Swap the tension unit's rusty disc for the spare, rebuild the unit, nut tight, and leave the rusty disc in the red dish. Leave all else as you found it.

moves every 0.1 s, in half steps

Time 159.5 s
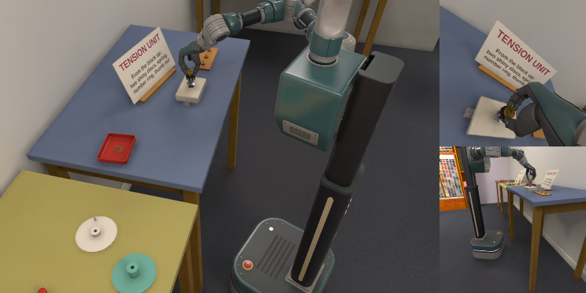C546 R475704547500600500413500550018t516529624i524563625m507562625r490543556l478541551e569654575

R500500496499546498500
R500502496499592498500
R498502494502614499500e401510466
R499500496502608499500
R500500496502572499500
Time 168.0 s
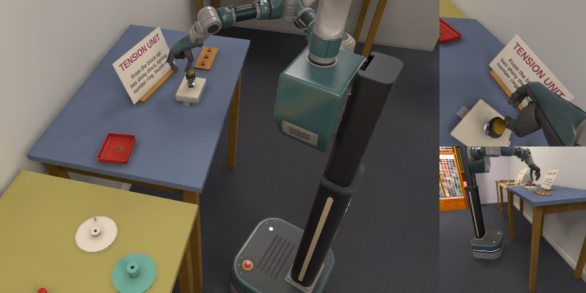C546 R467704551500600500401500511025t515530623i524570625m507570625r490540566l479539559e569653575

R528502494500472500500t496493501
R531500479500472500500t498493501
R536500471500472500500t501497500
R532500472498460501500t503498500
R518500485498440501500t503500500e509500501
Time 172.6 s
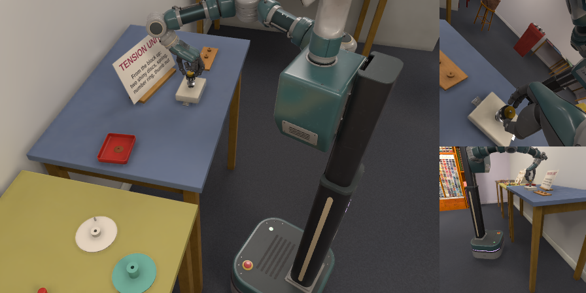C546 R474705546500600500600500494028t515525624i524568625m507568625r490540566l479539559e527640551

Rt501507499i499497499m499497499r500500499
Rt500501500i500497500m500497500r500500501
Rt500500501i500496500
Rt500497501m500496501r500500501
Rt500501500i500499500m500499500
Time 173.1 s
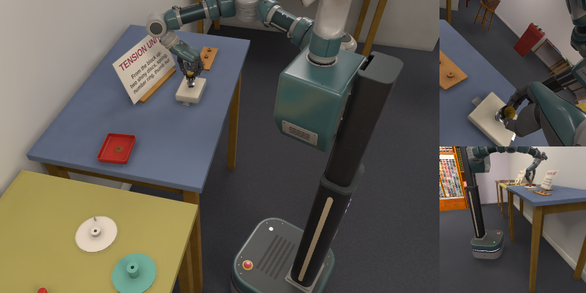C546 R475705546500600500600500494021t515527625i524563625m507564625r490540566l479539559e527640551

Rt501510497i499496499m499496498r500500498l500501499
Rt502519494i499493497m499493496r500500497l501500497
R501500497500502500500t502521494i499491497m499491496
R501498497500534500500t501519494m500491496r500500497l501500497e501508502
R501498497500574500500i498491497m500490496r500500497
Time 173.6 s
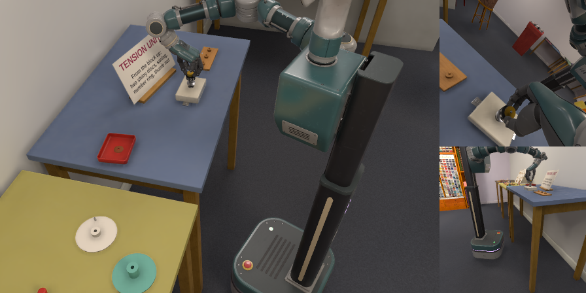C546 R474705547500600500600500492017t516530624i524562625m506563625r490540563l479539557e527640552

R501500497500598500500l500500498e521518522
R503500497500604500500i498490497r500500497l500500498
R503498497500606500500e547508544
R501500497500606500500i499491497r500501497l500501498
R500500496500606500500e573494551
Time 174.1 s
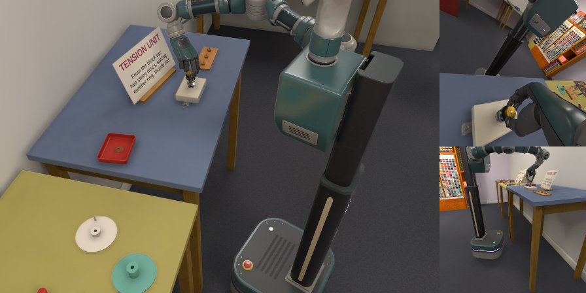C546 R475705547500600500550500413017t514531624i524561625m506563625r490540559l479539553e538643561

R500500496500606500500
R501498497500606500500t504519494r500501498l500501499
R501498497500606500500e593484541
R500498496500608500500t507518494l500501499
R500498496500608500500t509518494r499501499l500501499
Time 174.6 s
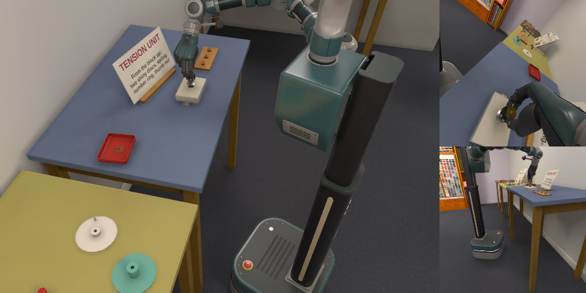C546 R475705546500600500460500408016t510531623i524560624m506563625r490542557l478541552e560639572

R499498496500600500500e562454510
R499498496500592500500
R499498496500582500500t512518495m499488496r500501499
R499496496500564500500e503426480
R499498498500550500500t515519494m499488495
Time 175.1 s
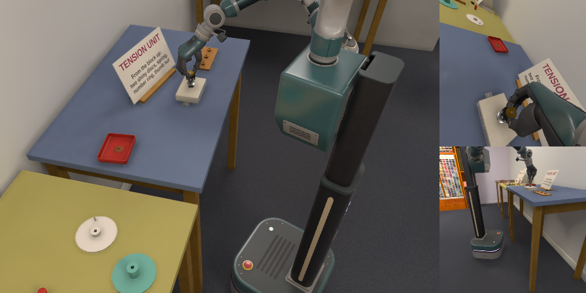C546 R475705546500600500408500460015t508531623i524559624m506564625r490543556l478542551e569623571

R499498498500544500500
R501498497502544499500t517519494e472430462
R502498495501544497500e478452470
R502498495499546498500e488480485
R502498499500546500500e502512506
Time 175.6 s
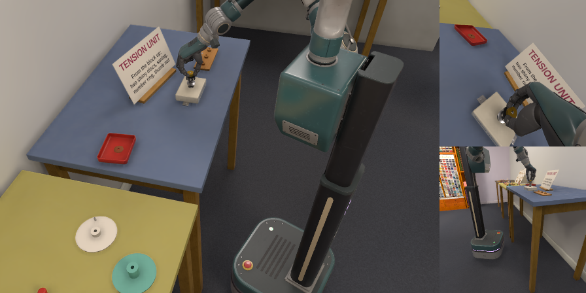C546 R475705545501600500400501496015t518532624i524559624m506565625r490543556l478542551e565610564

R503498501502548499500t506517494i498494498m500485494e508534520
R503498503502556499500t497509497i498495498m500484493e506554528
R504500505502570499500t492506498i499497499m500488496e496568527
R506500504502580499500t493506498i500496499m499487495e480572521
R507500506501586497500
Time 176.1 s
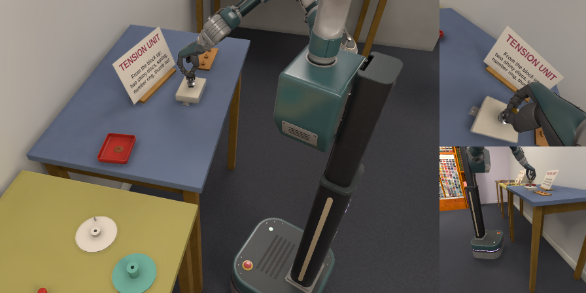C546 R474704544500600500408500540002t523544620i522555623m507566626r490543556l478542551e564622570

R507502508501574497500t495508497i500496499m499484494
R509502507501542497500
R512502508501516497500t496508497i499499500m499485495
Rt496507498m499486495
Rt496505498
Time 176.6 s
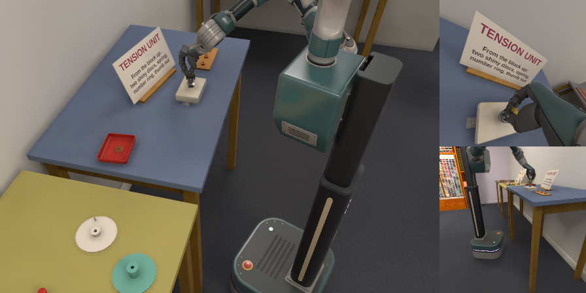C546 R473704544499600499430500572004t521541622i523554623m508567627r490543556l478542551e558624568

Rt498503499i500499500m499492498
Rt500501500i501500500m499499500
Rt500500499i500501500m500501500
Rt500499500i500502500m500501500
Rt499498500i500502500m500501499
Rt499497500i500503500m499501499
Rt497488502i500512501m499505498r500499502l500499501
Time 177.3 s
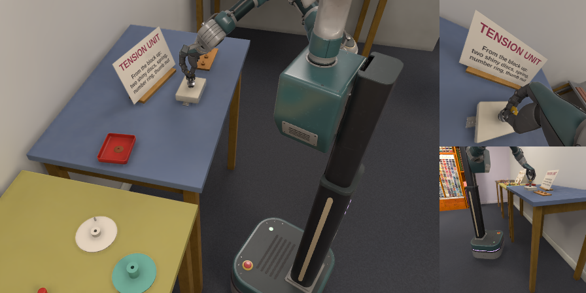C546 R474704544499600500430500572008t522540622i524555623m508571627r490543556l478542551e558624568

Rt495486502i500516502m499504498r500498506l501498505
Rt495488502i499518502m499502498r500499505l500499504
Ri499515501m499497499r500499503l500499503
Rt498497501i499505501m500496500r500498504l501498503
Ri500497500l501498503
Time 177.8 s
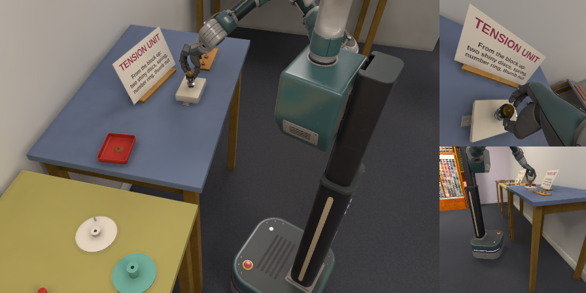C546 R475705547500600500432500573034t516525624i523576625m506572625r490541561l478539556e559624568

Rt499499500
Ri500495500r500500502
Ri500498500l500501501
Rt499494500i500505500m500505500
R501500497500498500500t500488500i500511500m500511500r500501501l500501501
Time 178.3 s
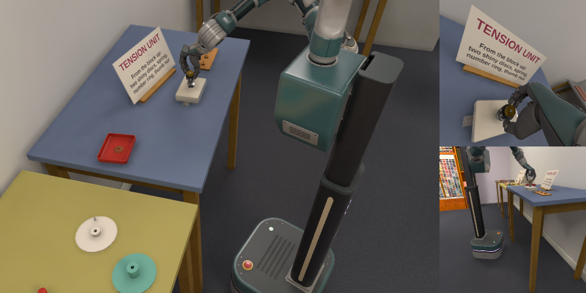C546 R475705546500600500431500573033t515523624i523571625m507571625r490539565l478539559e558624568

R500500496500496500500t500486500i500514500m500513500
R500498496
R501490497500498500500
R501478497i500501500
R501464497
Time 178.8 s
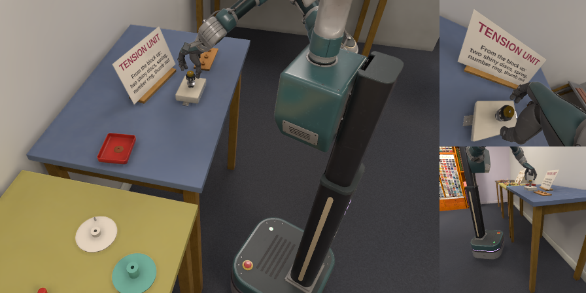C546 R475703546500600499430500571060t515509624i523584625m507584625r490540566l478539559e559623568

R502452495
R507438491
R519428484e528464495
R529426480e535462495
R532436477e533468496
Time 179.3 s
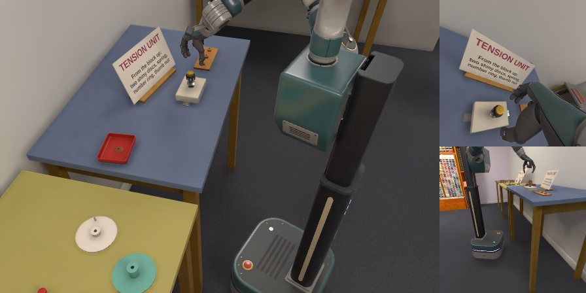C546 R479685543500600500430500571060t515509624i523584625m507584625r490540566l478539559e565616567

R528452478502498499500
R521468483
R515482488500500500500
hold
hold
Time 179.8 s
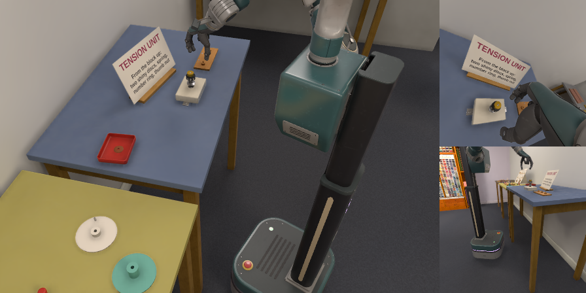C546 R483680540500600500430500571060t515509624i523584625m507584625r490540566l478539559e569612567

R500498496
R500498496
hold
hold
hold
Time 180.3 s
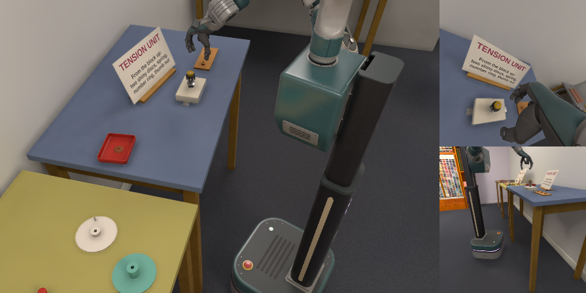C546 R483680540500600500430500571060t515509624i523584625m507584625r490540566l478539559e569612567

hold
hold
hold
hold
hold
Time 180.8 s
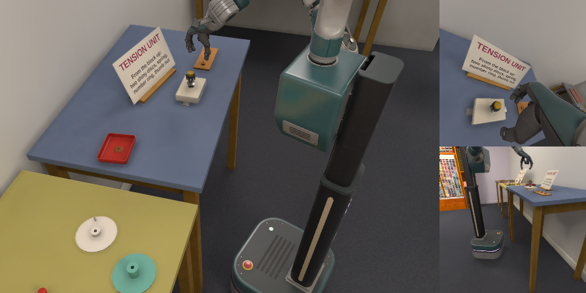C546 R483680540500600500430500571060t515509624i523584625m507584625r490540566l478539559e569612567

done
